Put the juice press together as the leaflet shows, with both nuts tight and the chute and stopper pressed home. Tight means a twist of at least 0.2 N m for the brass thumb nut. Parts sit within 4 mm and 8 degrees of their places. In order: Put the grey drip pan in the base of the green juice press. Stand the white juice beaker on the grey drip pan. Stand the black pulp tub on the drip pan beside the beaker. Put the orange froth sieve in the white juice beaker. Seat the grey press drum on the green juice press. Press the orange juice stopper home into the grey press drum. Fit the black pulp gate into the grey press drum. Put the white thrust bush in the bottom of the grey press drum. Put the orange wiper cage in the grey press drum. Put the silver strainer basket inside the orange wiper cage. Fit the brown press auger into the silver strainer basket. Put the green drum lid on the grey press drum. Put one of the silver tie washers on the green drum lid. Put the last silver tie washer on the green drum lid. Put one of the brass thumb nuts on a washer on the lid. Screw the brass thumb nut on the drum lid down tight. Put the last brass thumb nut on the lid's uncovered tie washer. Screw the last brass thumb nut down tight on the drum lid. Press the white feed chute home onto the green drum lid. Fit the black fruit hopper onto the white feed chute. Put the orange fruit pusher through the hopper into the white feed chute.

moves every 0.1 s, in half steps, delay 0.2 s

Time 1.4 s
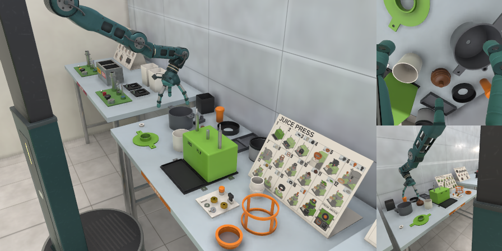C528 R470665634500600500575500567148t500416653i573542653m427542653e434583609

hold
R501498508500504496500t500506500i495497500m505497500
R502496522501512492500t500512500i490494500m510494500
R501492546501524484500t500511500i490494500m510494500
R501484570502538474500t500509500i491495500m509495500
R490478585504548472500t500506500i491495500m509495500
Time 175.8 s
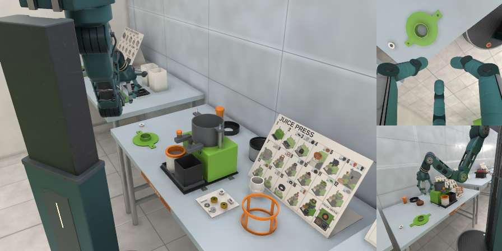C528 R416648604502600501442502418044t500470652i526515653m474515652e415626535

R501500498 B512501549
B511501542
B508501534
B506501525
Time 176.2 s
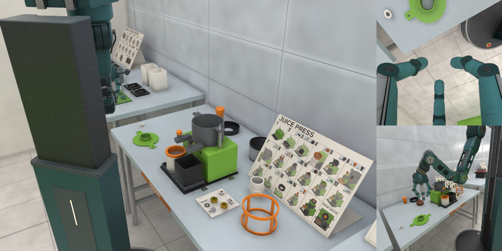C528 R397648607502600501457502410044t500470652i526515653m474515652e408626540

R503498500 B504501517
B502501509
B505501498
B516500483
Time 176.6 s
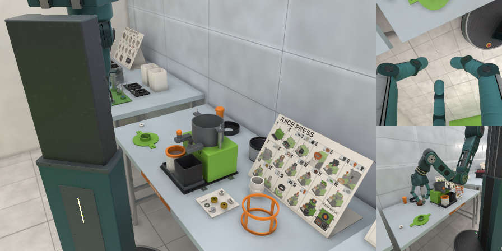C528 R389648608502600501463502407044t500470652i526515653m474515652e405626541

B531500466
R505506510 B544498451
R507508513 B553497440
B557497437
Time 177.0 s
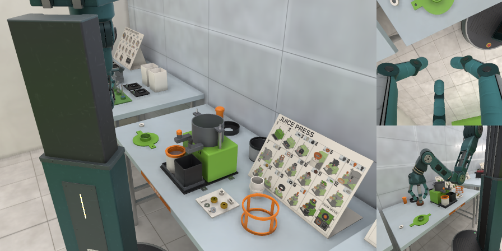C528 R398647617502600502458503409044t500470652i526515653m474515652e412626553

R504500501500502500500 B555497441
B548497447
B537498459
B522499477
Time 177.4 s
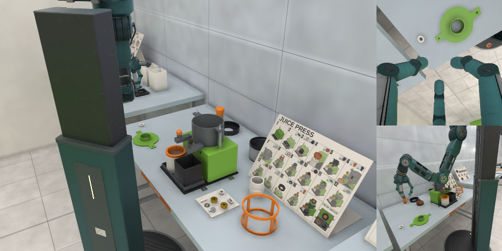C528 R429648644502600501442502419044t500470652i526515653m474515652e431626576

R494496495
R492496494501498498500
hold
R499498497500500500500
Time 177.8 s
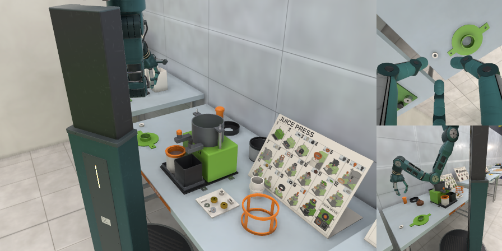C528 R441648650502600500437502422044t500470652i526515653m474515652e436626581

R503502503
hold
hold
hold
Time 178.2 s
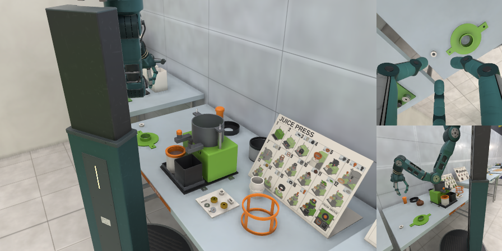C528 R440648650503600501437502422044t500470652i526515653m474515652e435626581

hold
hold
R496518505500496500500
R490540508500490500500
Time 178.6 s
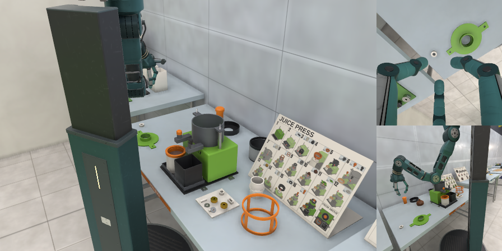C528 R439647649503600501438502422044t500470652i526515653m474515652e435626581

R482568511499482502500
R474592514499474502500
R468610516499470502500
R467616520499470502500
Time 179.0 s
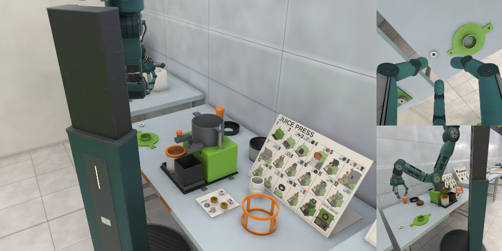C528 R437659652502600500446501416044t500470652i526515653m474515652e436628577

R467616520501468503500
R464616521504468502500
R465612519502470501500
R468602516501472503500
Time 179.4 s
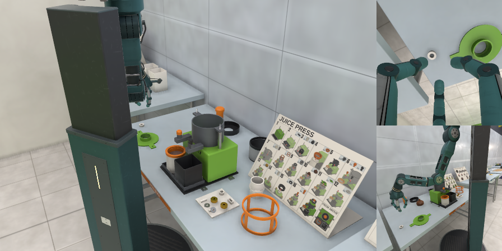C528 R430683656501600499466500406044t500470652i526515653m474515652e435629575

R474576512503478503500
R482548510504486502500
R491524505
hold
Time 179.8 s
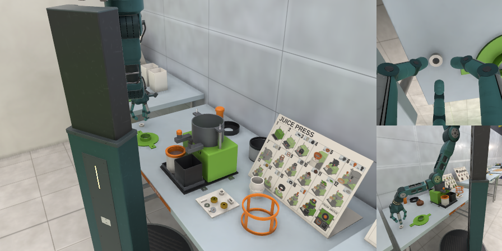C528 R423703659500600499484499401044t500470652i526515653m474515652e433626580

hold
hold
R502506501
R502516501
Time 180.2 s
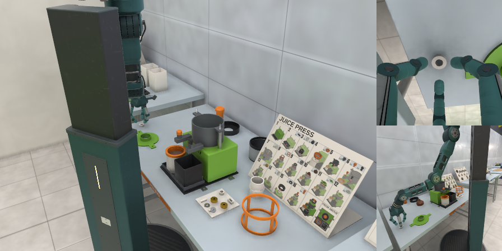C528 R423705659500600500485500401044t500470652i526515653m474515652e433626581

R502526501
R500530500
R499524502
R500516500
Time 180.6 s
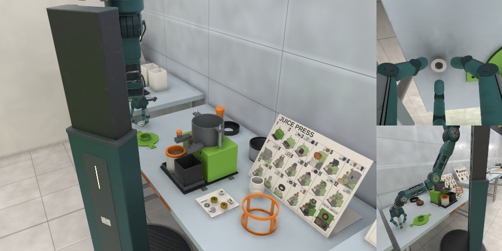C528 R423709659500600500485500401044t500470652i526515653m474515652e433625583

R500508500
hold
hold
hold
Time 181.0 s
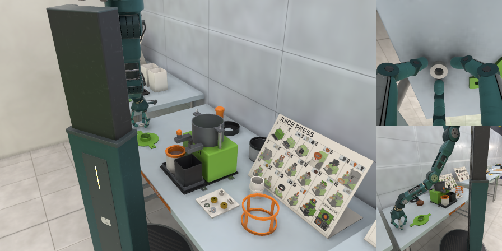C528 R423712660500600500485500401044t500470652i526515653m474515652e432623585

Rt500506500i495497500m505497500
Rt500511500i490494500m509495500
Rt500512500i489494500m510494500
Rt500502499i496498499m503498499
Rt500505497i493496496m507496496
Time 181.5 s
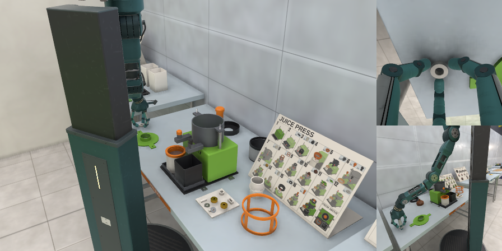C528 R423712660500600500485500401028t500479653i519511653m480511653e432624585

Rt500509495i488493493m512493493
Rt500511496i487493494m513492494
Ri488493494
hold
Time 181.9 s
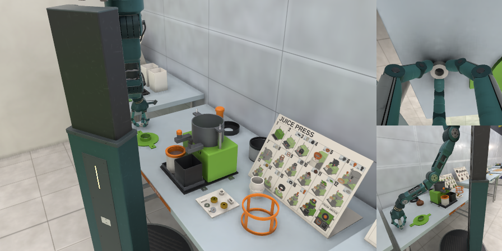C528 R423712660500600500485500401025t500480651i518510652m482511651e432624585

Rt500509496
hold
R500496500
R500490500
R507478499
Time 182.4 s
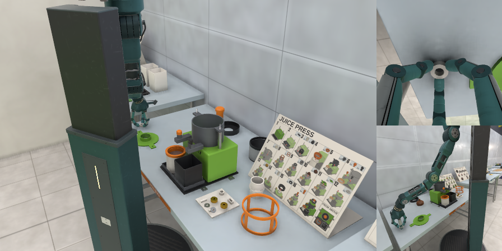C528 R423712660500600500485500401024t500480652i518510652m482510652e432624585

R521464497500506500500
R545454492499514502500
R572450487500522500500
R592450481498528499500
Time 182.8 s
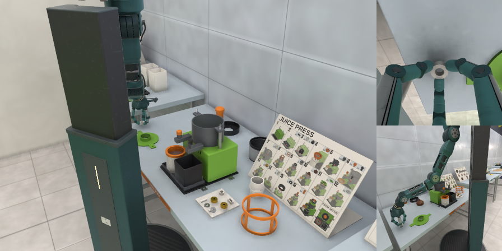C528 R426706659500600500482500402024t500480652i518510652m482511652e435627579

R601450476498530499500
R601450472500532500500
R600450464498534499500
R598450459498534499500
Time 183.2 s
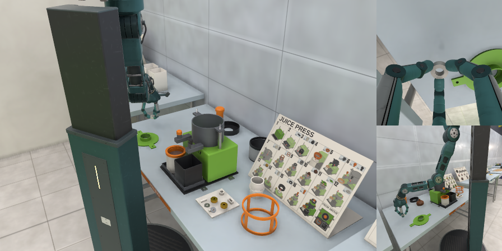C528 R446695655499600500462500407024t500480652i518510652m482510652e442631571

R595448456498532499500
R593448450498534499500
R590448447498534499500
R587448441498534499500
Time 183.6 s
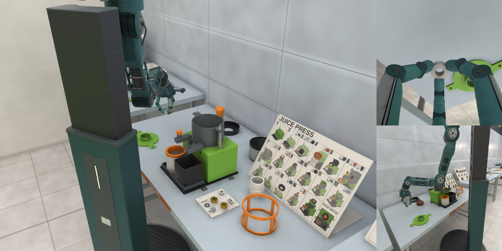C528 R467683645499600500440500420024t500480652i518510652m482510652e447633566

R582446436499536497500
R577446432499536497500
R575446429498536499500
R570444424498536499500
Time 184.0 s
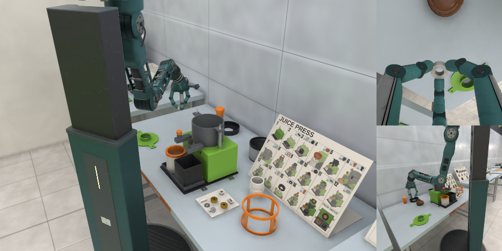C528 R485672632500600501421500438024t500480652i518510652m482510652e450634561

R567444421498536499500
R561444416498538499500
R555442413498538499500
R550442411497538501500
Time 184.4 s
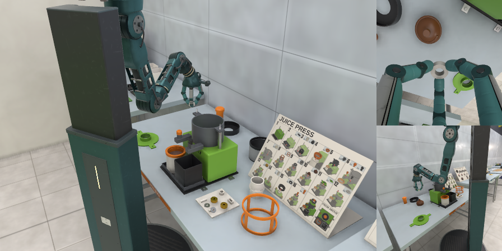C528 R500660615500600501408500462024t500480652i518510652m482510652e454634558

R544442408497540501500
R538452403498542499500
R532466396496544498500
R524482390497546501500
